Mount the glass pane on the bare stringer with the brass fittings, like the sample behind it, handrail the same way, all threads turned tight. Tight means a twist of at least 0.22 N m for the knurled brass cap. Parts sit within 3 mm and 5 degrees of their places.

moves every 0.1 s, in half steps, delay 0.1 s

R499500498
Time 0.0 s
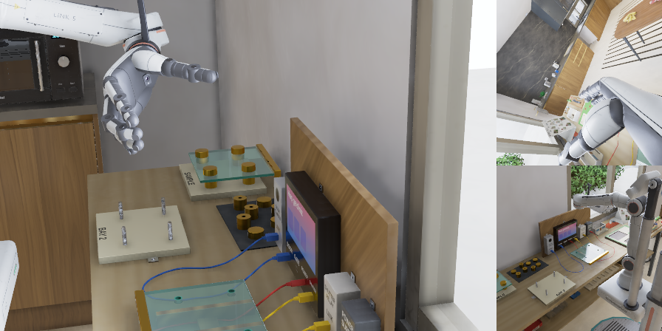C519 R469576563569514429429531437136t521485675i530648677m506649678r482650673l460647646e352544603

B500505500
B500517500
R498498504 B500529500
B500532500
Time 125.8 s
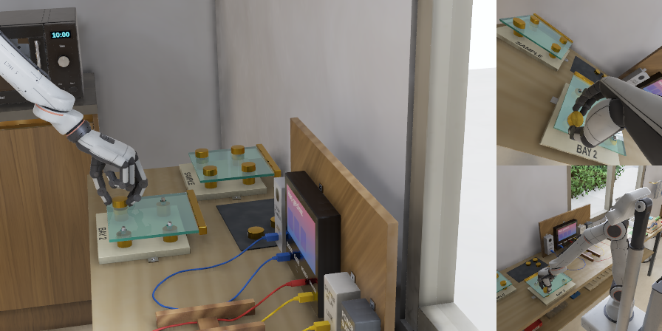C519 R414682721500600500600500506035t522537677i534593678m509593678r486557593l469555585e323545668

R499500498500516500500t501518496i498491498m500493497r500501497l501501497
R499500498500526500500t502529492i498486496m499488495r500500496l501501496
R501498497500538500500t503527492r500500496
R501498497500550500500t503529491i498485496m499487495r500500496l501501496
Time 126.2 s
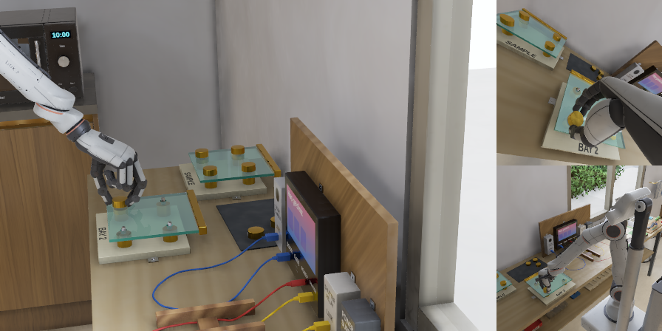C519 R414682721500600501600500490031t521540676i534592678m508592677r486557590l470556581e325546670

R501498497498558501500t504531490m500487495r500500496
R501498497498562501500r500501496l501501497
R501498497500562500500i497485495r500501496l500501497
R501498497500564500500
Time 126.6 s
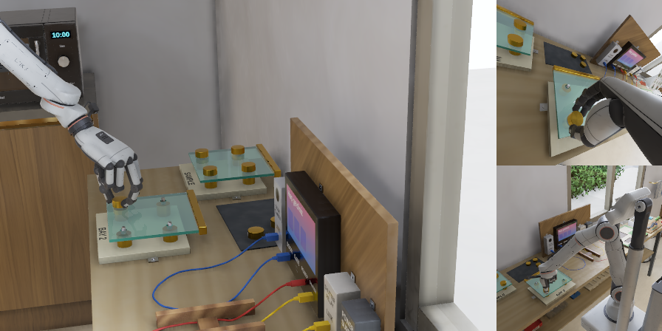C519 R414682721500600501586500449030t521540676i534592678m508591677r486558586l470557578e330549679

R502496496498562501500r499501496l500501497
R502496496498560501500
R501498497498558501500r499501497l500501497
R501496497498546501500
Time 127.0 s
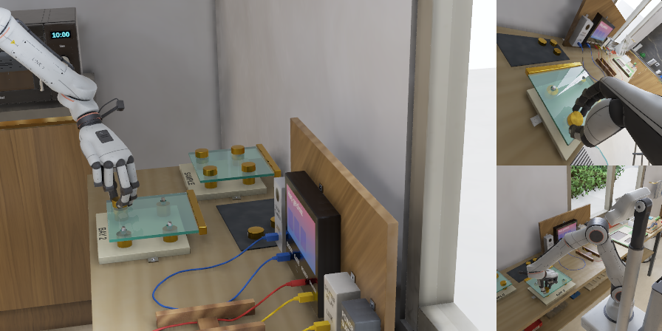C519 R414682721500600501554500416030t521540676i534592678m508591677r486559582l470559574e338554687

R500496496500534500500r500502498
R500496496500524500500
R501496494500514500500
hold
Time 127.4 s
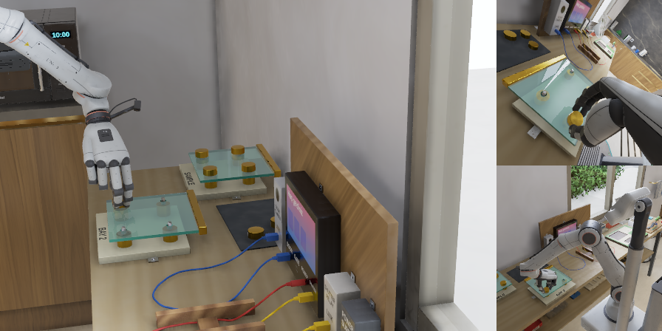C519 R414682721500600500533500406030t521540676i534592678m508591677r486560580l469559572e341556690

hold
R500496496500508500500
R500496496500518500500
R500496496500532500500
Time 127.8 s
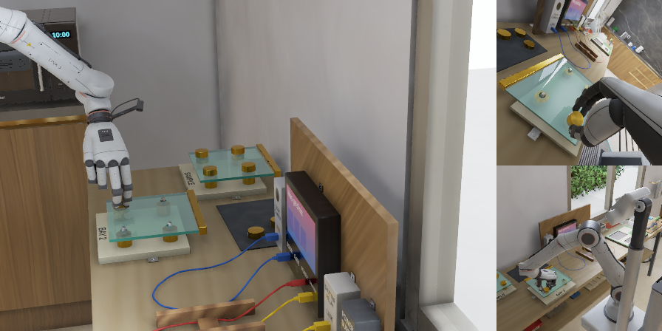C519 R414682721500600501528501404030t521540676i534592678m508591677r486560580l469559572e342557691

R500496496500544500500
R500496496498556501500
R500496496498564501500
R500496496500568500500
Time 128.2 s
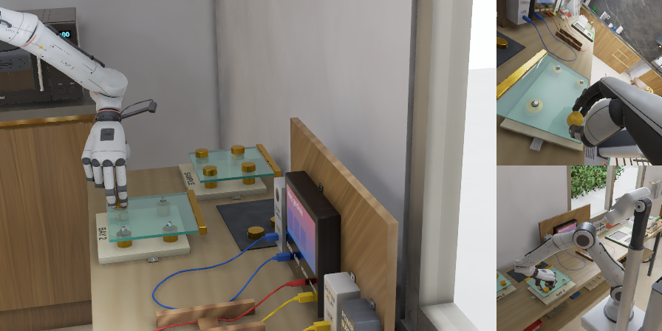C519 R414682721500600500493500400030t520540676i534591677m509591677r486560580l469559572e350562694

R499496494500566500500
R497496495501556502500
R498496497501544502500t510531490r499501499
R500496496502530499500
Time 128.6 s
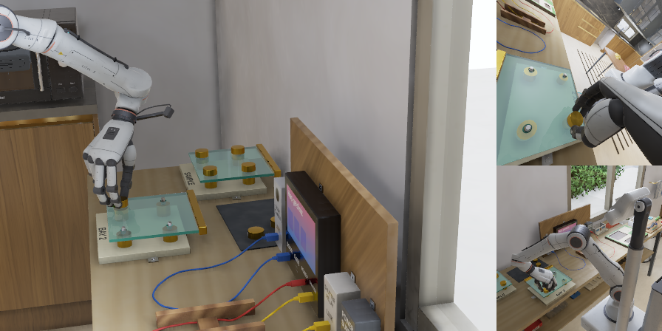C519 R414682721500600500451500413029t515540676i534591677m509590677r486560580l469559572e357567695

R498496497502520499500
Rt514531490
hold
hold
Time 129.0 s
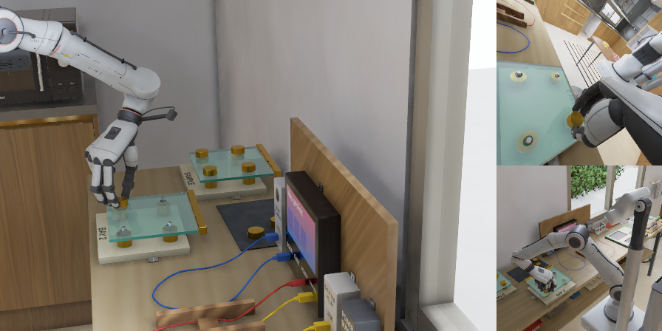C519 R414682721500600500441500419029t516540676i535591677m509591677r485561579l469559572e358568695

R500498496t507516496i498493498m500494498
R500500496t499500500i500499500m500500501
Rt499499500i500501500m500501500
R500492496t500499500i500502500m500502500
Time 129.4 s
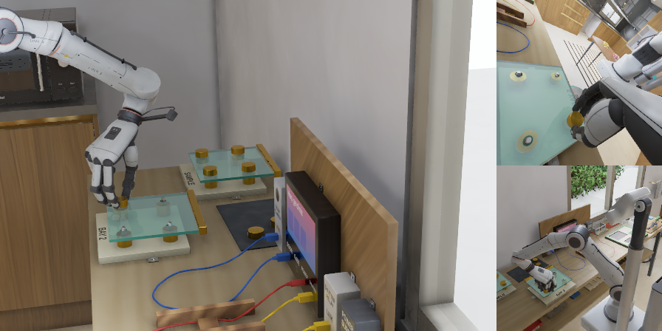C519 R414682721500600500441500419032t515538676i535591677m509591678r485561579l469559572e358568695

R500468496t501499500i500502500m500502500
R503442498500498500500t501499500i500503500m500503500
R520438497500486500500t503493500i500509500m500509500r500498505l501498503
R535452495500472500500t504490500i499511500m500511500l501496505
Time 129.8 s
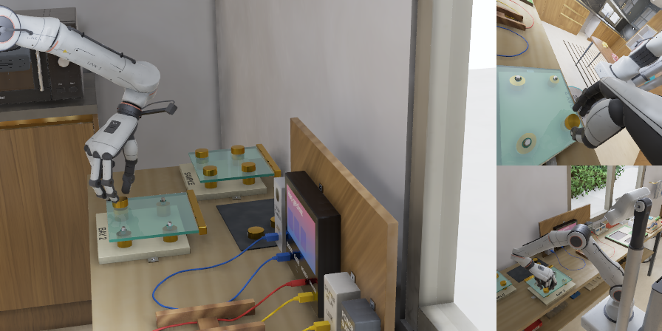C519 R415674721500600500442501418036t515537676i535595677m509594677r485561579l469559572e356565693

R546472495500466500500t504492500r500498510l500499506
R546488495500464500500t503496500r500499507l500499504
R546498495500462500500m500502500r500500505
R546500495499462498500t502500500r500500503l501500502
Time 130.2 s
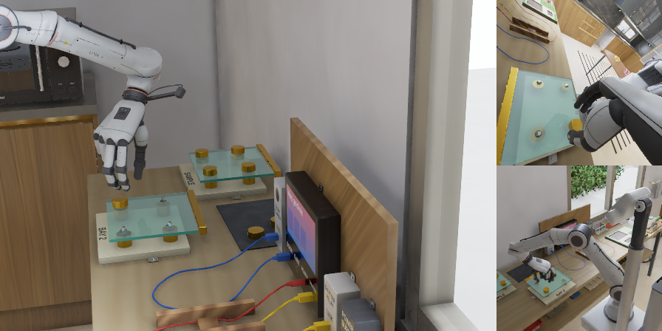C519 R424669720499600501465501406055t520528676i534605678m509604678r486558589l469556579e356566693

R546498495499464498500r500500503l501500502
R548498494499462498500l501500502
R548498494501462497500r500499502l501500502
R546498495501464497500l501500502
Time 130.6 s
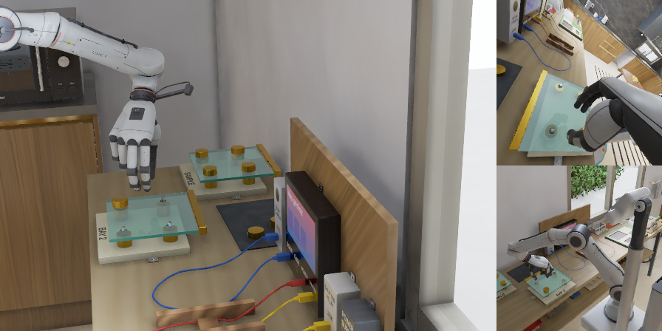C519 R435669720499600500493500400056t521528676i534605678m509605678r486558592l469556581e357567693

R546498495501464497500l500500502
R546500495501462497500l500500502
R546498495501462497500l501499502
R546498495501464497500
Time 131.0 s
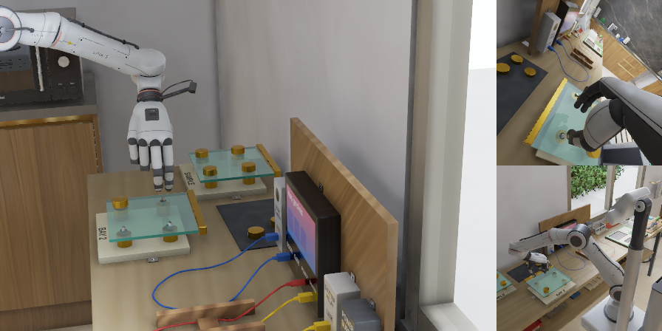C519 R446669719499600500520500402056t521528676i534605678m509605678r486557593l469556584e357566692

R546498495501464497500
R546498495502462499500
R546498495502462499500
R546498495501464497500
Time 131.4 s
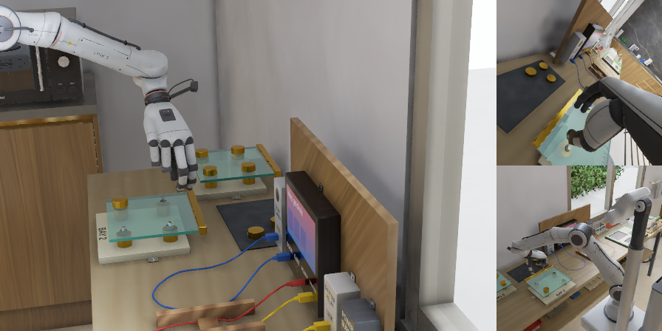C519 R456669718499600500547501411056t521528676i534605678m509605678r486557594l470555585e358565690

R546498495501464497500
R546498495501464497500
R546498495502462496500
R546498495503462498500
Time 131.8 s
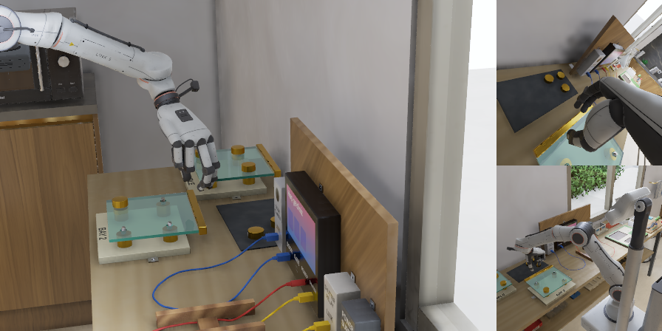C519 R467669718499600499569500428056t521528676i534605678m509605678r486557594l470555585e359565687

R546498495502464499500
R548498494501464497500
R546498495502464496500
R548498494503464498500
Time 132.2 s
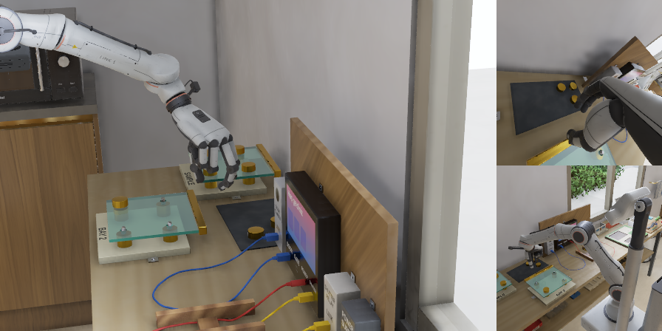C519 R477669717499600499586500450056t521528676i534605678m509605678r486557594l470555585e362566684

R553502495503464498500
R561506492501464497500
R576518493501468497500
R592530492503476498500
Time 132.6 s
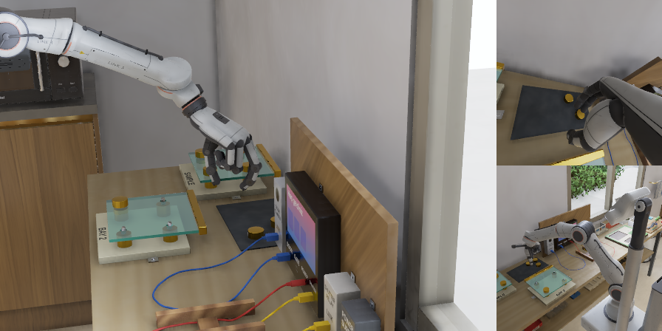C519 R490670716499600499597501475056t521528676i534605678m509605678r486557594l470555585e369571682

R598542491503486498500
R595546490
R578542494
R560530494
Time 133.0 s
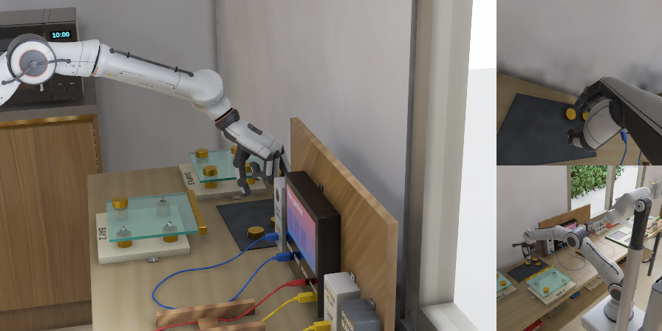C519 R510679715498600499599502484056t521528676i534605678m509605678r486557594l470555585e384591682

R531514497
R509504499
hold
hold
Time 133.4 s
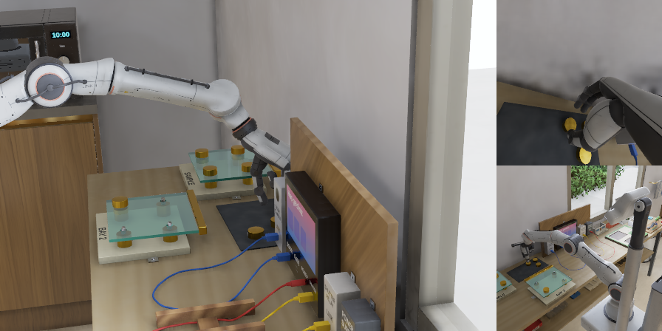C519 R516682714499600500599501483056t521528676i534605678m509605678r486557594l470555585e387596682

hold
hold
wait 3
R496522493t500504500i500496500m500496500
R493546488
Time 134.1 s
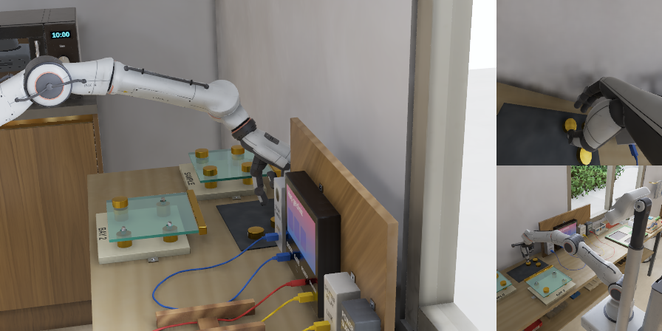C519 R516683715500600500599500483056t521528676i534605678m509605678r486557594l470555585e387596682

R494558490m500496500
R499548494t500503500i500497500m500496500
R498528497i500497500m500496500
Rt500503500i500497500m500496500
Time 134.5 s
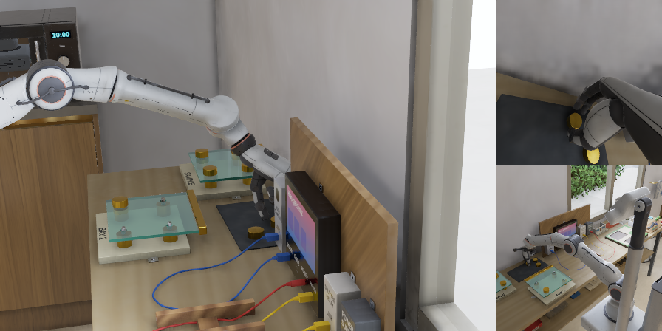C519 R516695713500600500599500483046t522532676i534600678m509600678r486557594l470555585e388599682

Rt500503500i500497500m500496500
Ri500497500m500496500
Rt500503500i500497500m500496500
Rt500503500i500497500m500496500
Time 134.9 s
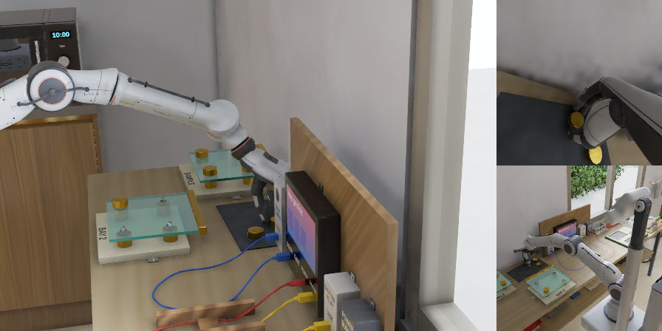C519 R515694713500600500599500483039t522535676i534596677m509595678r486557594l470555585e388599682

R499498498i500497500m500496500
Rt499498500i500497500m500501500
Ri500497500
Ri500497501
Ri500497500
Rt501506499i499499499m500497499l500500499
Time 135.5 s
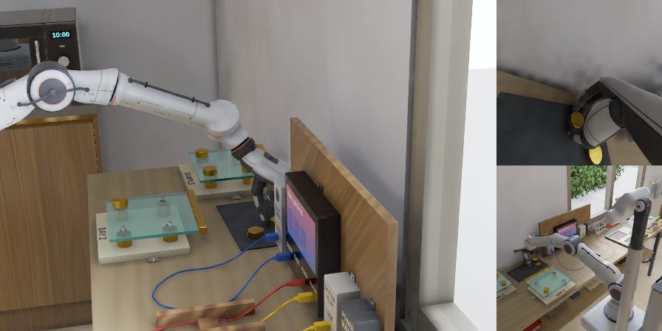C519 R516695713500600500599500483037t521534676i534591678m509594678r486557594l470555585e388599682

Rt502519496i499493497m500491497r500501497l500501497
Rt503529492i498488496m499487495r500500496l501500496
Rt501521495i499490498m500490497r500500496l501501496
Rt501520495r500500496l501501496
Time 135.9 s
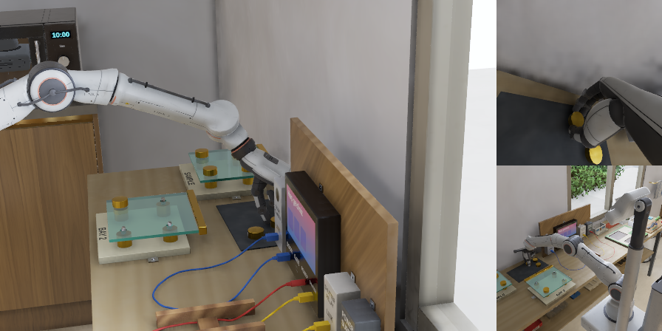C519 R516695713500600500599500483031t522539676i534590677m508592677r486557590l470556582e388599682

Ri498489497m500490496r500500496l501501496
R497494499r500501496
Rr500501496l500501497
hold
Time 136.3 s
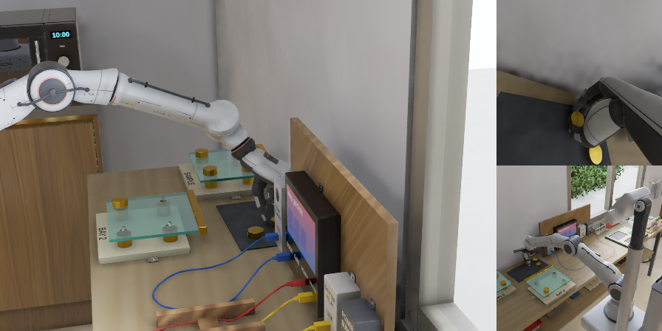C519 R515694713500600500599500483031t522539676i533590678m509592677r486557586l470557577e388599682

Rm500490497r500501496l500501497
hold
R498482497r499501497l500501497
R498454497
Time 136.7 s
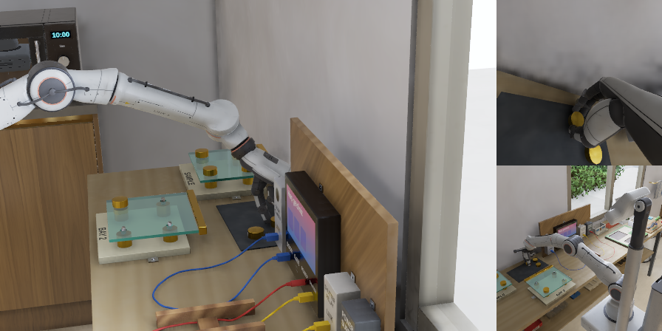C519 R515694713500600500599500483031t522539676i533590678m509592677r486558582l470558574e388598682

R498422497t501524493i498489496m500488495r499502498
R494400499t502527492i498487496m499487495
R476404491500502500500t502531490i498486495m499485494r500502499
R443428481
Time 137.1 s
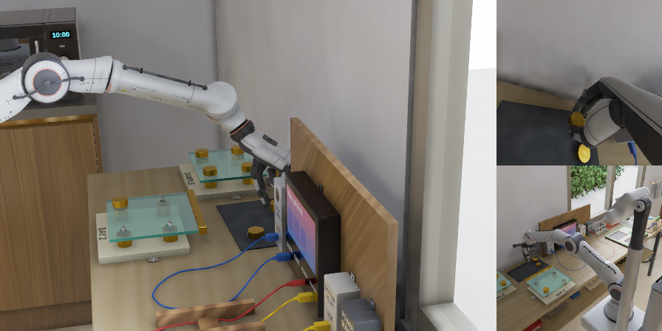C519 R515677713501600500599499483030t521539676i533590677m508592677r485560580l469559572e383588681

R417454472501504502500
R402476467501504502500
R393494465499504503500
R384500461499506503500
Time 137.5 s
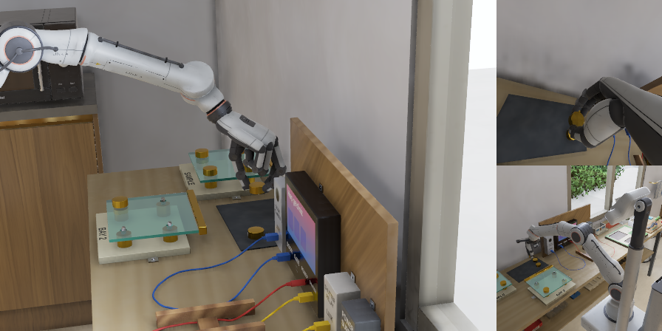C519 R497669707501600501598499480030t521539676i534589677m508591677r486560579l469559572e368568676

R379498460499506503500
R375500458499506503500
R376500460498506504500
R376500460498504504500
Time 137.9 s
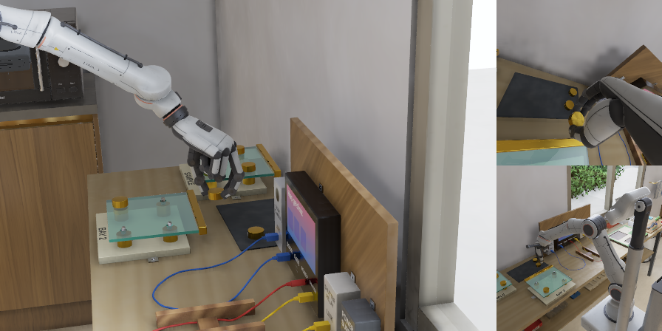C519 R471669698502600501597498476030t521539676i534589677m508591677r486560579l469559572e349554670

R373500459499504503500
R373500459500506504500
R376500460499506506500
R379502460499506506500
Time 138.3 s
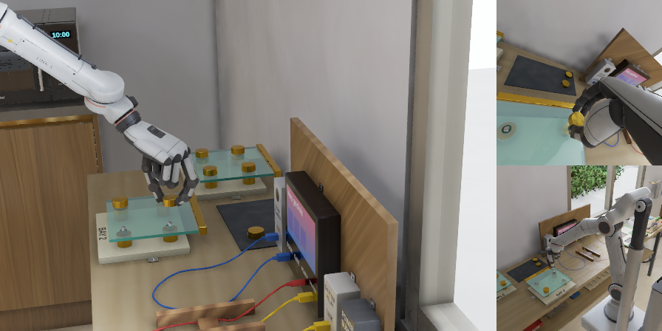C519 R445669689502600501596498473030t521539676i534589677m508591677r486560579l469559572e327546663

R384506461
R415518473499504503500
R453532485
R482528494
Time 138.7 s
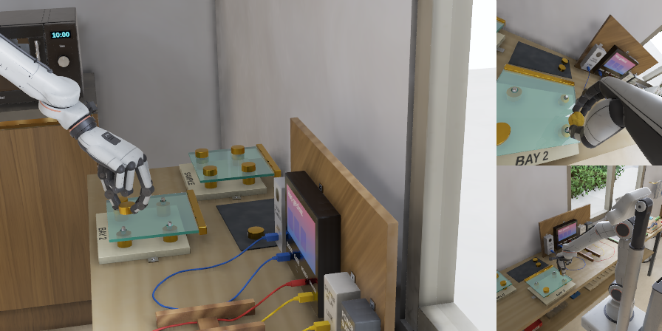C519 R424672682502600501595498469030t521539676i534589677m508591677r486560579l469559572e314544659

hold
R499500498499500503500
hold
hold
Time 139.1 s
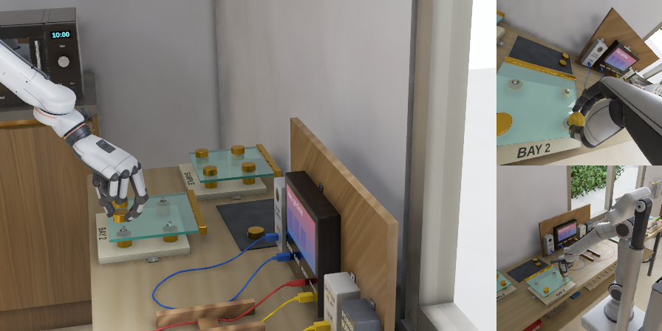C519 R422674682500600500595500469030t521539676i534589677m508591677r486560579l469559572e315544659

R500498500
hold
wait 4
R499500498
hold
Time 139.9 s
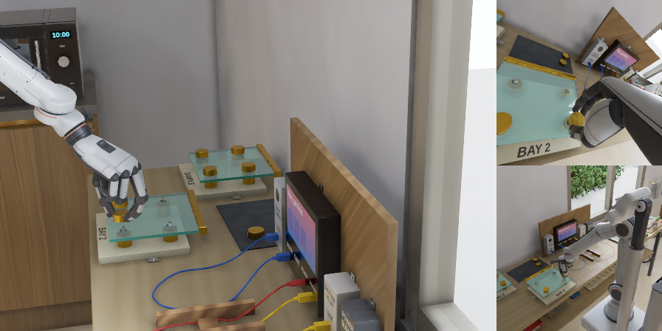C519 R422675682500600500595500469030t521539676i534589677m508591677r486560579l469559572e315544659

R499500498
hold
hold
R503512501
R503524501
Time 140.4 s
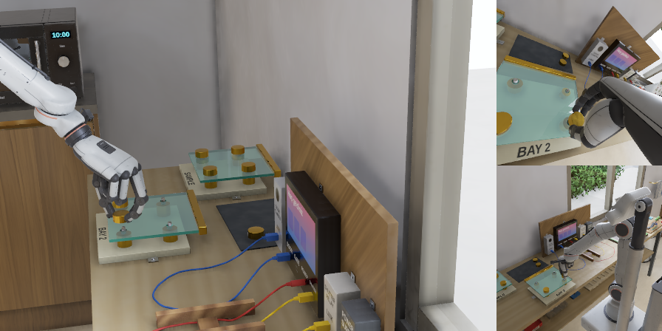C519 R423676682500600500595500469030t521539676i534589677m508591677r486560579l469559572e316544660

R501526502
R500518500
R499510498500506500500
R501502497500516500500
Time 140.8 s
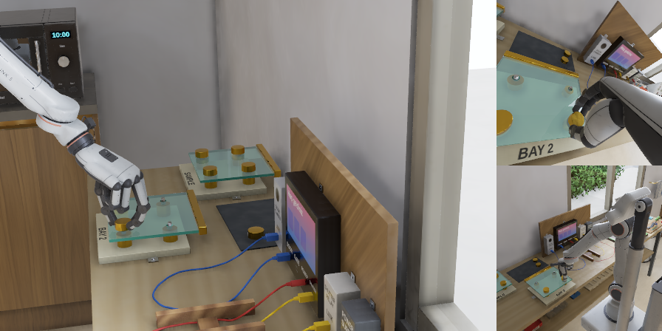C519 R423680682500600500595500468030t521539676i534589677m508591677r486560579l469559572e321544661

R500500496500528500500
R497500495499538498500
R496500498499544498500
R496500500498548501500t502529491
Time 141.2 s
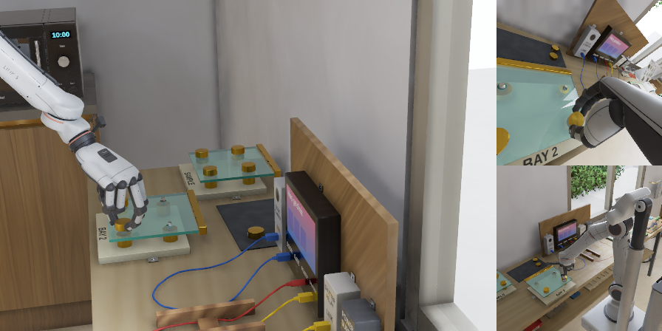C519 R423680682501600501583500444030t521540676i534590677m508592677r486560579l469559572e324545664

R501500502498548501500
R504500502498548501500
R503500498500550500500
R500500496500550500500
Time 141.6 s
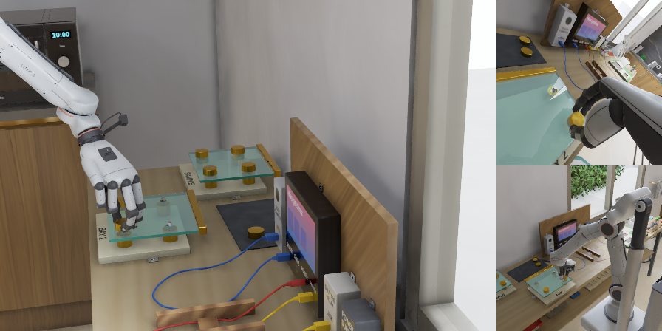C519 R423681682501600500557500418030t520540676i534589677m508592677r486560579l469559572e332547669

R500500496500548500500
R498500497498546501500
R498500497498542501500
R499500498501536502500
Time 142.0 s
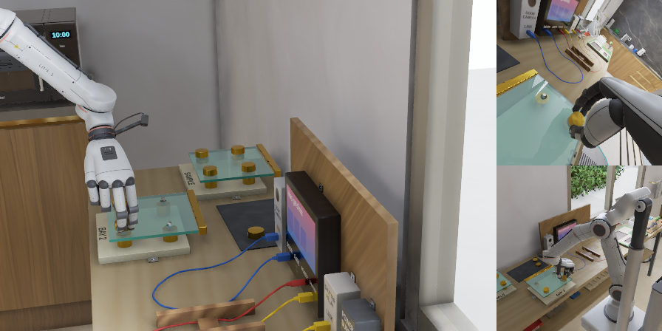C519 R423681682501600500525500403030t520540676i534590677m508592677r486560579l469559572e340551674

R498500497501526502500
R498498497500514500500i497486496m500484493
R499496498
R499492498
